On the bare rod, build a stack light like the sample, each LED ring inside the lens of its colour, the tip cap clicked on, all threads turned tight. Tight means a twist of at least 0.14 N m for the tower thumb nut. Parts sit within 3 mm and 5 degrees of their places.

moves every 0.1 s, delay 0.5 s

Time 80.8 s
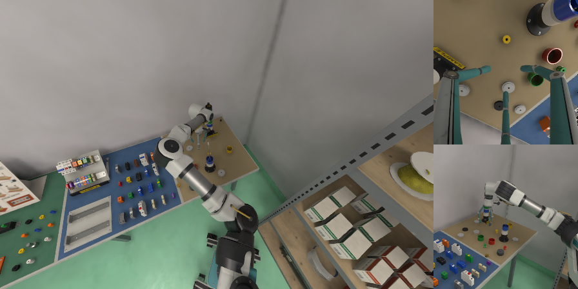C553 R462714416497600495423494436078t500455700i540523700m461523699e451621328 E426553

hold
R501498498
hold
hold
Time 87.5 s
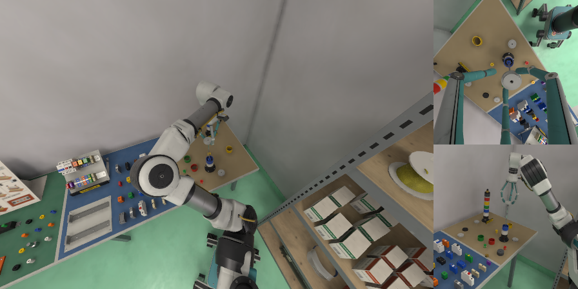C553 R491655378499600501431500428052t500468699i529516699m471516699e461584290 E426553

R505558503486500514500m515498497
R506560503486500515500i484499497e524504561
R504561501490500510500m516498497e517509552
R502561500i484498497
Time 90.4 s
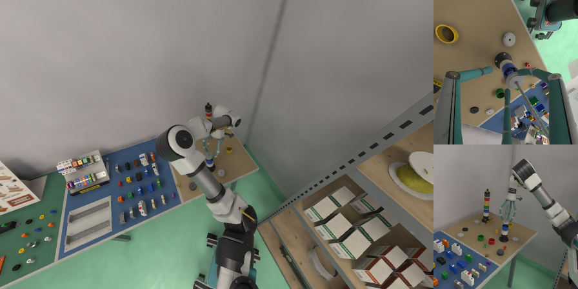C553 R495691384481596481434473430063t500459699i530522699m471522699e471587320 E426553

R439509493513484501500e476502468
R443511476514483501500e476497456
R448513466515482502500
R453517459515482502500
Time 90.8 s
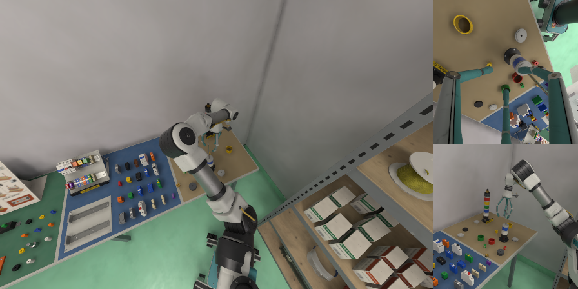C553 R487691394483598486440478423068t500459699i535520700m465520700e467591320 E426553

R458522455514482503500
R463528453513483504500
R469533452512484504500
R475539456510487504500
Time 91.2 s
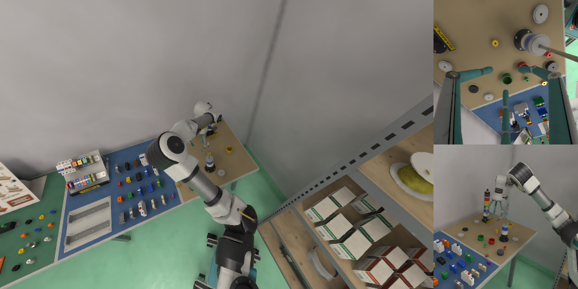C553 R466695392485599498456491410068t500459699i535520700m465520700e459590305 E426553

R481542462508489503500e488511481
R489539474506492502500e488514494
R495531485504494502500
R499518494
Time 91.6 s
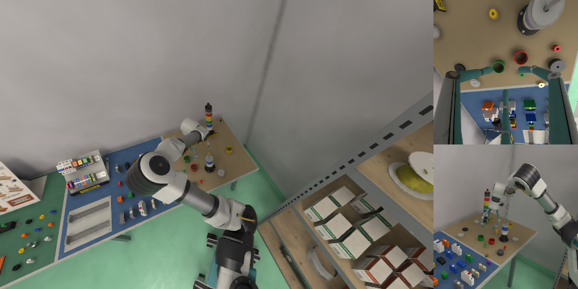C553 R449705377479597512479507402068t500459699i535520700m465520700e454589287 E426553

hold
R501501499
hold
hold
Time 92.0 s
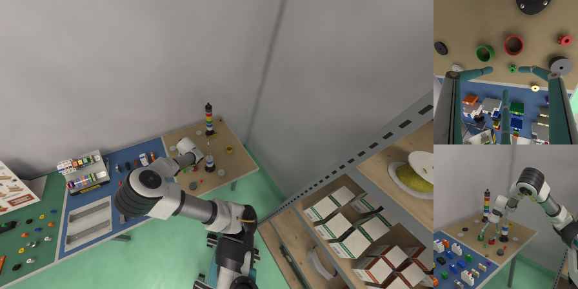C553 R444717368475595517489514402068t500459699i535520700m465520700e451593282 E426553

hold
hold
hold
hold
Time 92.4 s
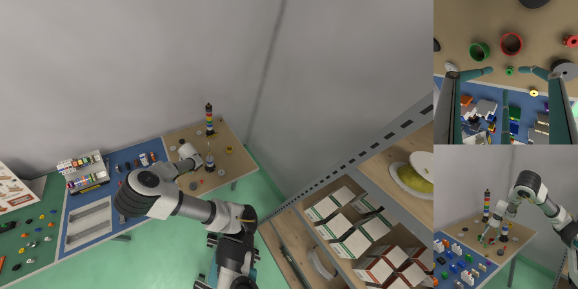C553 R444721367474595517491515402068t500459699i535520700m465520700e450594282 E426553

R500498499
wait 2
R500498499t500505500i495497500m505497500
Rt500511500i490494500m510494500
Rt500512500i489494500m511494500
Rt500506500i496497500m505497500
Rt500505499i493496498m507496498
Rt500502500i497498500m502499500
Ri497499500m502499500
Rt500505499i494496499m507496499
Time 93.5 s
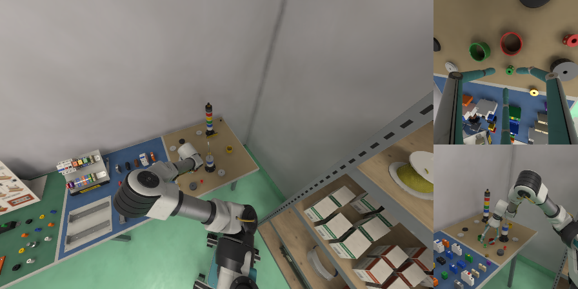C553 R444721367474595517491515402048t500470699i526515700m474515700e450594282 E426553

Rt500501500i499499500m501500500
Rt500504499i495497499m505497499
R501502499t500499501i503502501m497502501
R501509498
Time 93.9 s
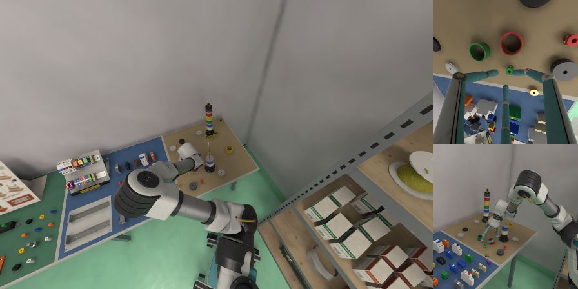C553 R444721367474595517491515402038t500473699i521512699m478513699e450594282 E426553

R500515498500500499500
R500519498
R500518498
R501516498
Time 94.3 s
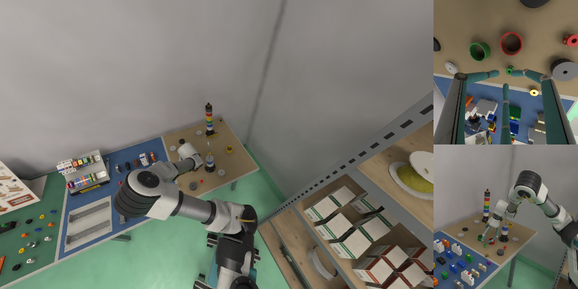C553 R444721367474595517491515402029t500477699i517510699m482510699e450594282 E426553

R501511498e494510508
R501505499e497506507
Re499502505
hold
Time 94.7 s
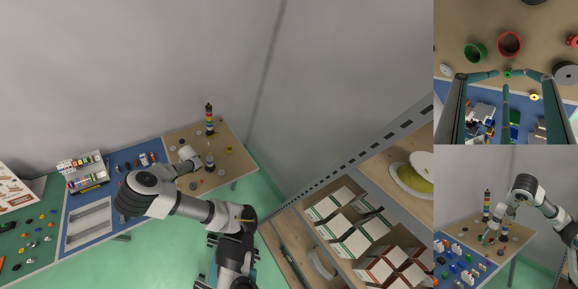C553 R444728367475595517491515402035t500475700i521512700m479512699e447599284 E426553

R501499499
hold
Rt500506500i495497500m505497500
Rt500511500i490494500m510494500
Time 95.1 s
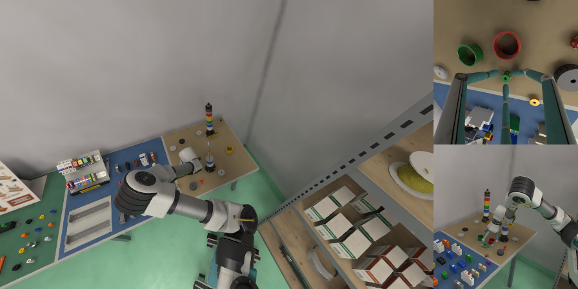C553 R444730367475595517491515402035t500475700i521512700m479512699e445601285 E426553

Rt500503499i496498499m504497499
Rt500507498i490495497m509494497
Rt500503499i496498499m503498499
Rt500508499i492495498m508496498
Rt500511497i488492496m513493496
Rt500511497i487492495m514492495
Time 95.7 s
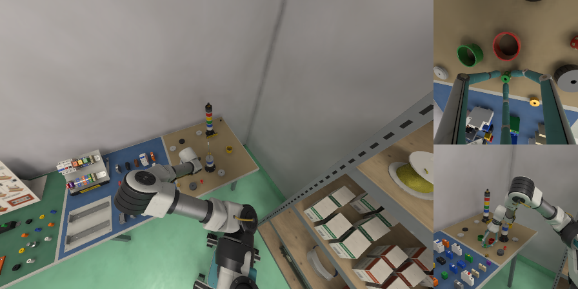C553 R444730367475595517491515402020t500483700i514508700m486508700e445601285 E426553

R500492499
R500480499
R501462499501499500500e518475491
R503446499501498500500e527466487
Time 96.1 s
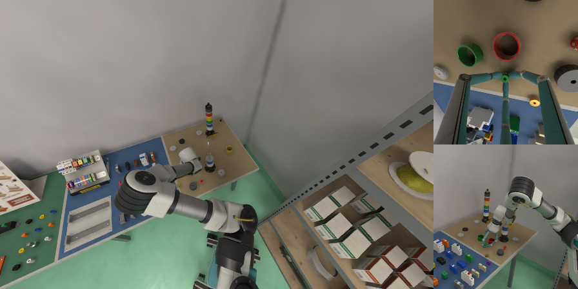C553 R444730367475595517491515402017t500484699i512508699m487508699e445601285 E426553

R506435501500496500500
R510431503500495500500
R515431506500495500500
R521433507500494500500
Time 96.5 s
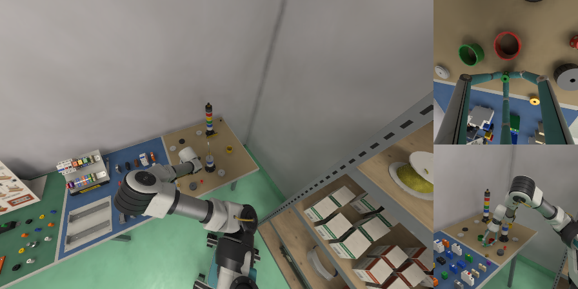C553 R444727367475595517491515402016t500485699i512507699m488508699e448597283 E426553

R526434508500494500500e529476498
R531436508499493500500i488491495m512491495
R534437507499493500500
R537439506500492500500e521485503
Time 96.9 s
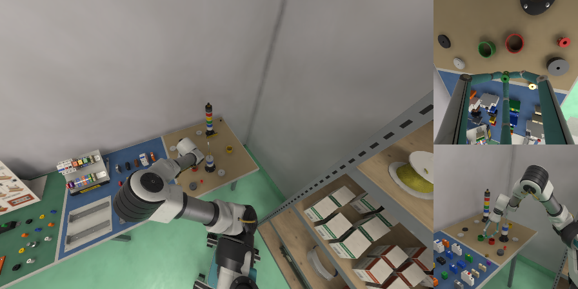C553 R446702368474595517496516401016t500485699i512508699m488508699e458585276 E426553

R539441505500492500500e507495504
R542443505500493500500e493504508
R545449505500494500500e486510516
R550457505500495500500e485511524
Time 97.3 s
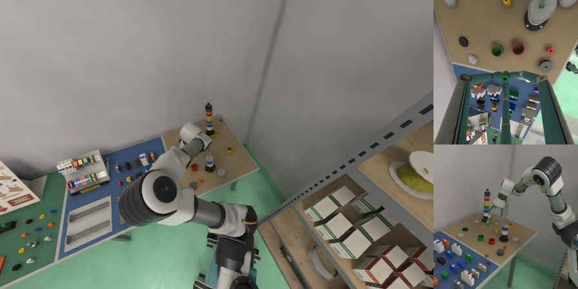C553 R454683371472595515503516401016t500485699i512507699m488507699e469576274 E426553

R548468504500496500500e491507527
R541478503500497500500e497504525
R527487501e499502519
R514493500e499502513
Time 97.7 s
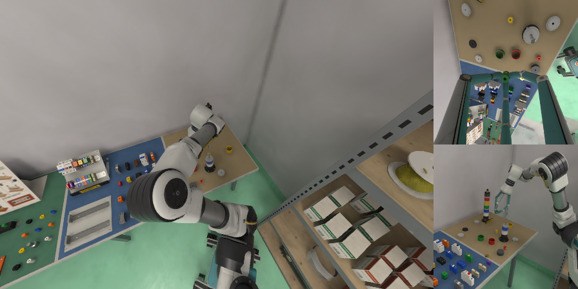C553 R467663373471595512511516402016t500485699i512507699m488507699e469576275 E426553

R505496499
hold
hold
hold
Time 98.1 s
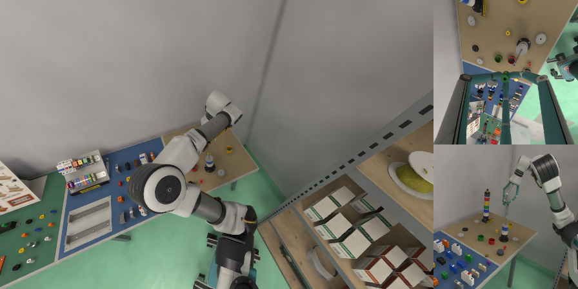C553 R484652374470595511516516403016t500485699i512507699m488507699e467577282 E426553

hold
hold
R503499500498500497500
R505500501497500494500
